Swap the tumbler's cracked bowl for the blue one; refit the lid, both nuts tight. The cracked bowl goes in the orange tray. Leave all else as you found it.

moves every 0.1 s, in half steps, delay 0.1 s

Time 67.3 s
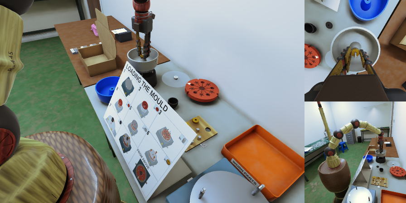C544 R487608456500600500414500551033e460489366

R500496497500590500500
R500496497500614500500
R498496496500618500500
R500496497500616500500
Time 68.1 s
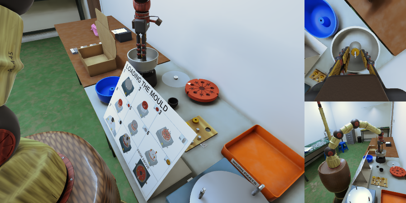C544 R487608456500600500532500595040e461489366

R500496497500616500500
R501496496500616500500
R500496497500616500500
R500496497500616500500
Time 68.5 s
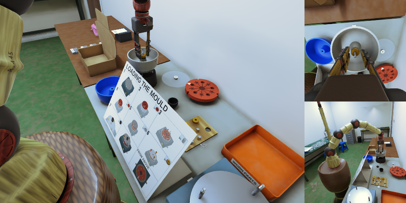C544 R487608456500600500591500540040e461489366

R500496497499618499500
R500496497499618499500
R500496497500616500500
R500496497500616500500
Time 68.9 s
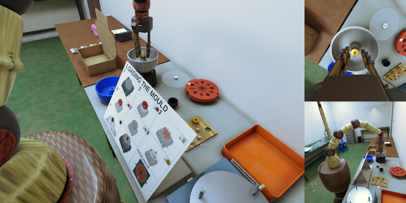C544 R487608457500600500587500450040e460489367

R500496494500616500500
R498496496500616500500
R498496496500616500500
R500496497500618500500
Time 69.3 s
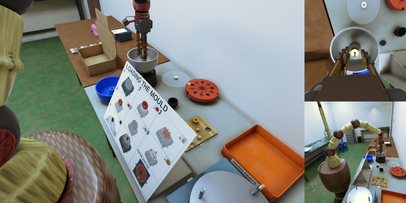C544 R487608456500600500532500405040e461489366

R500496497500618500500
R500496497500616500500
R500496497499616499500
R500496497499616499500
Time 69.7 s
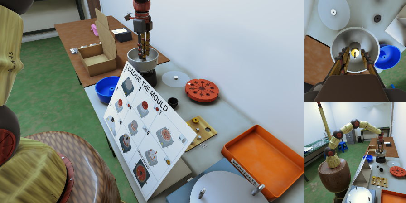C544 R487608456499600500442500418040e461489367

R500496497501616499460
R498496496501618499500
R498496496500610500500
R500496497500570500500
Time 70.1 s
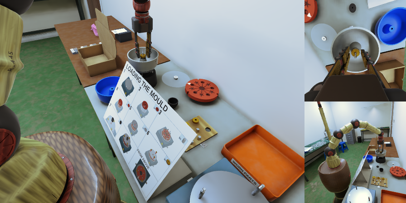C544 R487608456500600500403500478040e460489366

R500496497500528500500
hold
hold
hold
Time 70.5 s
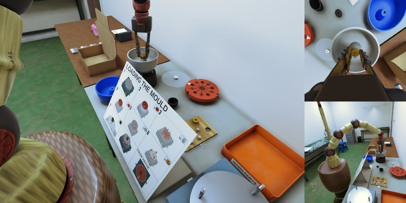C544 R486608456500600500400500509028e460489366

hold
R503494497500452500500
R503494497500406500500
R503492497501384499500
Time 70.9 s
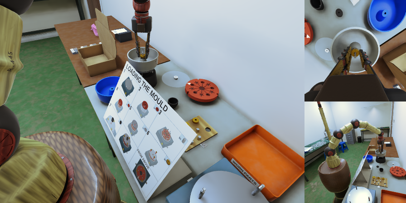C544 R487608456500600500400500498028e461489366

R500494497501382501500
R500494497501382501500
R500494497501382501500
R500494497500382500500
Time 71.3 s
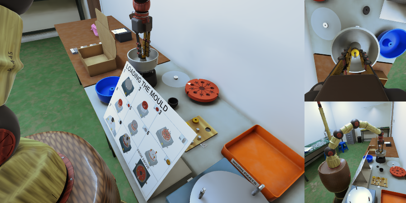C544 R487608456500600500442500419028e460489366

R500494497500382500500
R500494497501382501500
R498494496501382501500
R498494496500382500500
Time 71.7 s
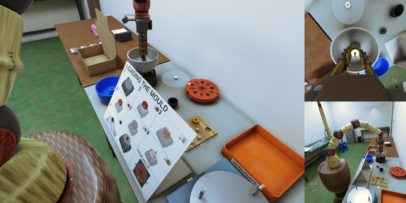C544 R487608457500600500522500402028e460489366

R498494496500382500500
R500494494501384501500
R500494494501384501500
R500494494500382500500
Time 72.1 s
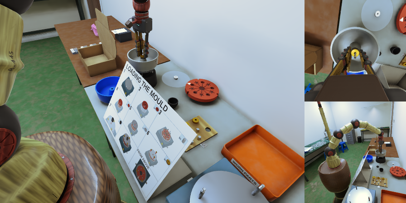C544 R487608457500600500581500442028e460489366

R500494494499382501500
R500494494499382501500
R500494494500382500500
R501494493500382500500
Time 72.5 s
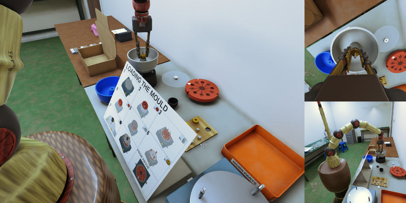C544 R487608457500600500595500532028e460489366

R501494493500384500500
R501494493500384500500
R501494493500382500500
R503494494500382500500
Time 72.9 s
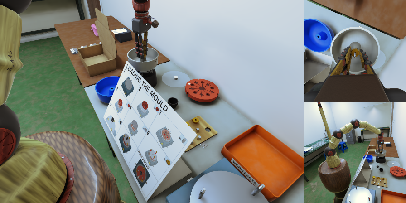C544 R486608457500600501550500587028e460489366

R503494494499382499500
R503494494500382500500
R503494494500382500512
R503494494501382499500
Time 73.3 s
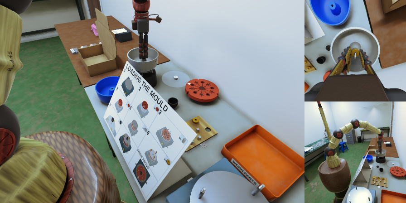C544 R486608457499600500458500591028e461489366

R503496494501390499500
R501496496500432500500
R499496499500486500500
R499496499500546500500
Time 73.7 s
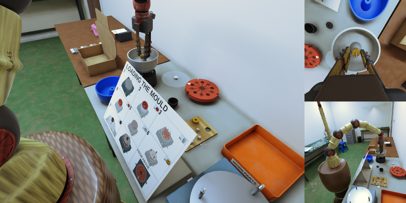C544 R487607456500600500414500551040e461489366

R500496497500592500500
R500496497500614500500
R500496497499616499500
R500496497499616499500
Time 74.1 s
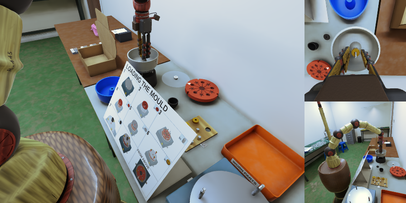C544 R487607456499600500451500587040e461489366

R500496497500616500500
R500496497501618499500
R500496494500618500500
R498496496500616500500
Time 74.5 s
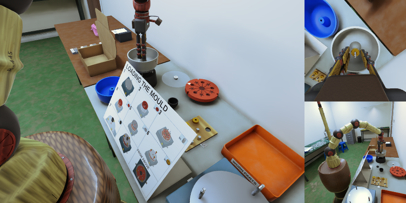C544 R487608456500600500532500595040e460489366

R500496497500616500500
R500496497499616499500
R500496497500616500500
R500496497500616500500
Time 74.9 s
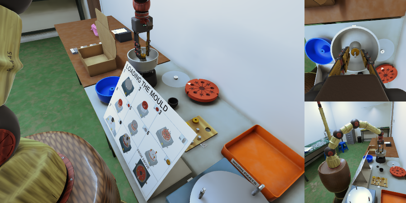C544 R487608456500600500591500541040e460489366

R500496497500618500500
R500494497500618500500
R500494497500616500500
R500496497500616500500
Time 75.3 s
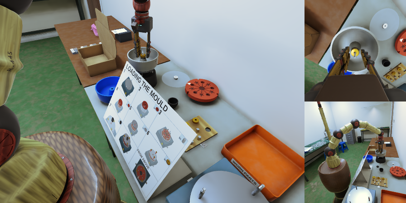C544 R487608456500600500591500459040e460489366

R500496497500616500500
R500496497500618500500
R498496496500618500500
R498496496500616500500
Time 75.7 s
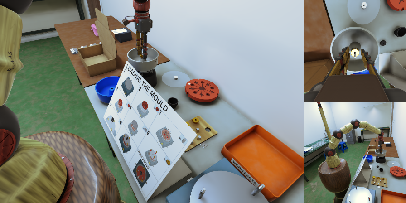C544 R487607457500600500521500402040e460489366

R498496496500616500500
R500496497500616500500
R500496497500616500500
R500496497499616499500
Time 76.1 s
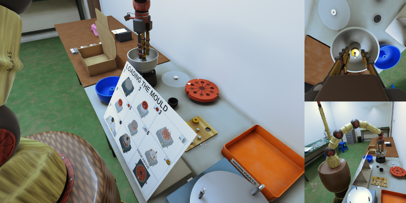C544 R487608456500600500442500418040e460489366

R500496497499618499460
R500496497500618500500
R501496496501610499500
R501496496501570499500
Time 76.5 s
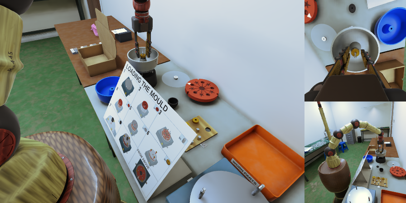C544 R487608457500600500402500478040e460489366

hold
R501494499500504500500
hold
hold
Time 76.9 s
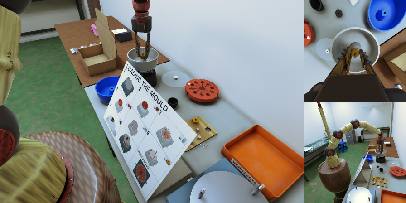C544 R487608456500600500400500509029e460489366

hold
R501494499501452499500
R501492499503406500500
R501492499501382501500
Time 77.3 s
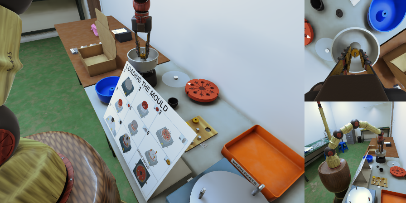C544 R487608456500600499401500488028e460489366

R501490499501382501500
R500490497500382500500
R500488497501382501500
R500488497501382501500
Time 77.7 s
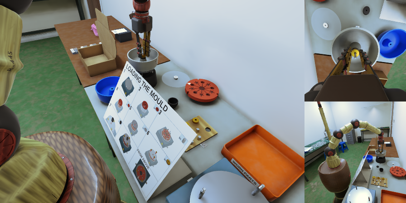C544 R487608456500600500442500418028e460489366

R500488497501382501500
R498486496500382500500
R498488496500382500500
R498488496500382500500
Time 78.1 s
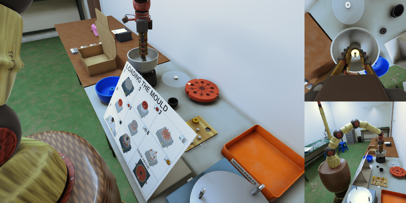C544 R487608457500600500522500402028e460489366

R498488496500384500500
R500488494500384500500
R500488494500382500500
R500488494499382501500
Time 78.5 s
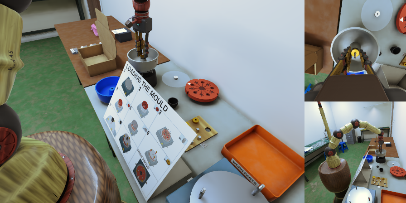C544 R487607457500600501587500451028e460488366

R500488494499382501500
R500488494500382500500
R500488494500382500500
R501488493500382500500
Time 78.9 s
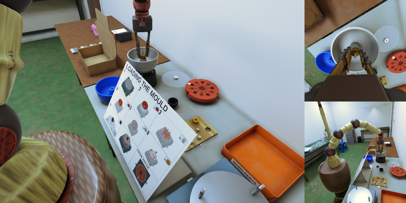C544 R487607457500600501595500532028e460489366

R501488493500382500500
R501488493501382499500
R501488493500384497500
R503488494500384497500
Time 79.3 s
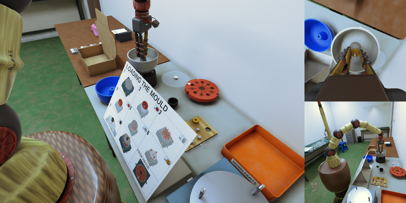C544 R486607457499600500549500587028e460489366

R503488494500382500500
R503490494500382500500
R503490494500382500500
R503490494501382499500
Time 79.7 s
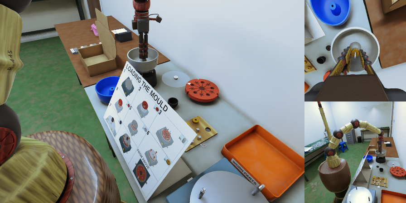C544 R486607457499600500468500595028e460489366

R501492496501390499500
R501498496500430500500
R500500497499472501500
hold
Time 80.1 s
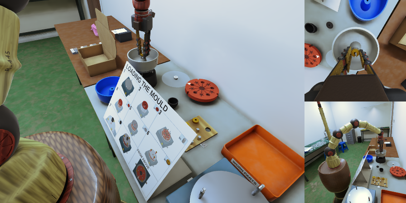C544 R487606456500600500414500551028e460488366

hold
R501478496
R501454496
R500426497501506499500
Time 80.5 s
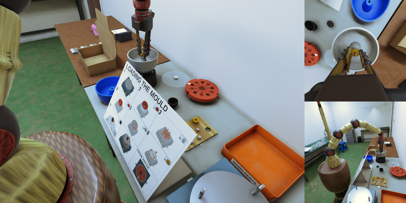C544 R487605456499600500413500549028e460488366

R504418493501510499500
R523424480500514500500
R548446462499518501500
R570474447499520501500
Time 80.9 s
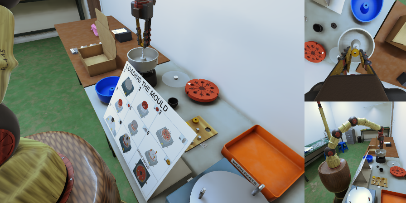C544 R490589454500600501417500556028e461480359

R583496438500522500500
R589506435499522499500
R589508432499520499500
R586514435499520499500
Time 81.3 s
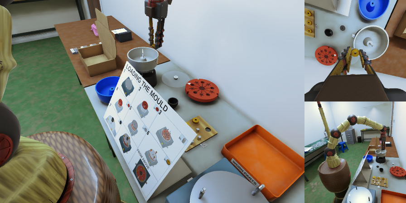C544 R507589442499600500426500568028e469477353

R581526438500520500500
R567552450499520499500
R548578462500520497500
R524598479500520497500
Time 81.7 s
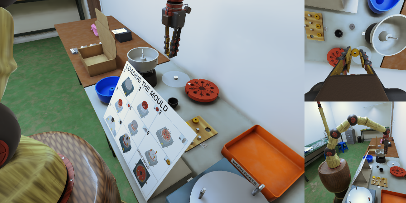C544 R523597431499600500437500577028e477480351

R509604490501520499500
R498606496500520500500
R497608497501520499500
R499606499501522499500
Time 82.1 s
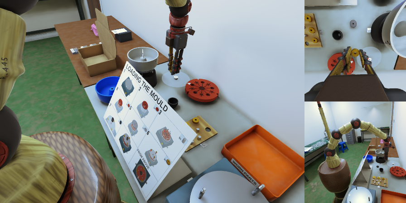C544 R525620430499600499449500586028e481491356

R498602496501520499500
R498590496501516499500
R497574497501512499500
R499552499503508500500
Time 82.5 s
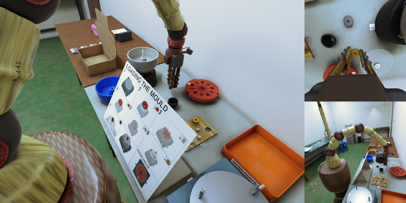C544 R525641429500600499460501592028e484503362

R499534499
R500520497500502500500
R500514497
hold
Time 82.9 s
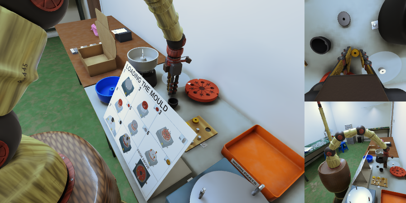C544 R525648430500600500463500593028e485507363

R499500499
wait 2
R500498497
R500496497501500499516
hold
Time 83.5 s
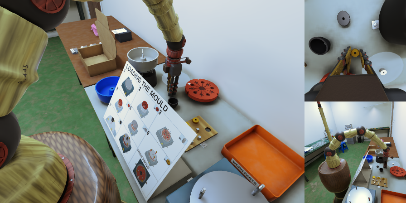C544 R525649430500600499463500593028e485508363

hold
hold
hold
hold
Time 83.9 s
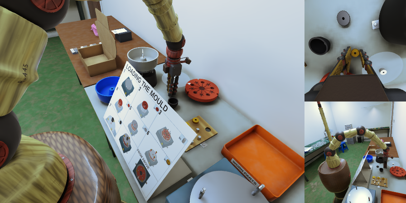C544 R525649430501600500463500593031e485507363

hold
hold
R499492499501500501510
R499474499
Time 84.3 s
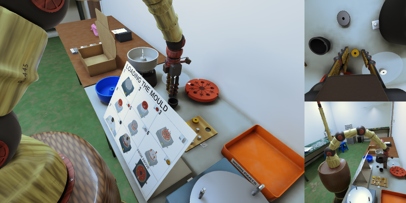C544 R525649430501600500463500593045e485507363

R500450497500504500500
R500424497500512500500
R500406497500522500500
R500394497500534500500
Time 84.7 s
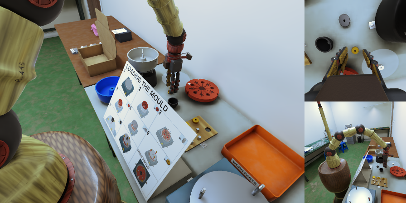C544 R525640430500600500466500594054e484501361

R500390497499542501500
R499388499499546501500
R497388500499546501500
R486392506499546501500
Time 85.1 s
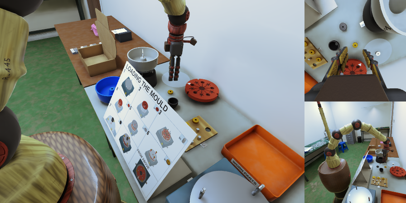C544 R525616430500600501498499600054e479486353

R471398517499546501500
R451414534500544500500
R433434544499544499500
R421460555499546501500
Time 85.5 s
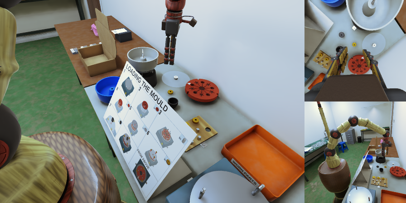C544 R517597435500600501530499595054e472479352

R414478559499546501500
R412492561500546500500
R414492559500544500500
R416502554501546501500
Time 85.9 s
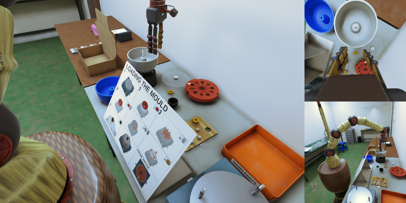C544 R500593448501600500559500581054e464481358

R429516546501546501500
R453542528501544501500
R479564511501540501500
R496572499501532501500
